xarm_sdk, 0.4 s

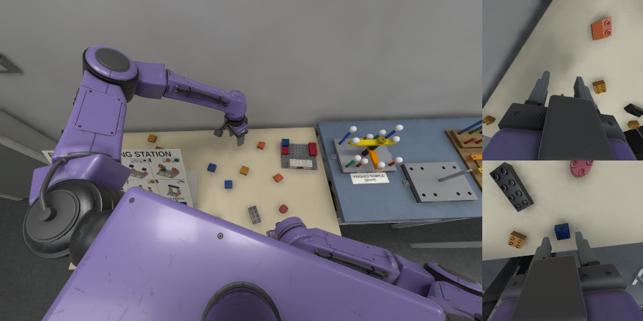R 181 -89 59, 1 0 -100, 42 -91 0, 50. L 508 189 82, 0 0 -100, -57 -82 0, 50. Base. Head 20 64. Camera 108 21 758, 41 15 -90, 34 -94 0
right.set_servo_cartesian([180.9, -89.3, 58.5, 179.9, -0.5, 24.7])
right.set_gripper_position(448)
left.set_servo_cartesian([508.5, 189.2, 81.5, -179.9, -0.1, -34.5])
left.set_gripper_position(454)
base.move(0.0, 0.0, 0.0)
head.move(20.1, 64.3)

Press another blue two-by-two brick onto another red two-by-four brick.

right.set_servo_cartesian([180.4, -89.5, 48.3, 179.9, -0.3, 24.7])
left.set_servo_cartesian([508.6, 189.3, 81.4, -179.9, -0.1, -34.5])
base.move(0.1, 0.0, 0.0)
head.move(20.0, 64.3)
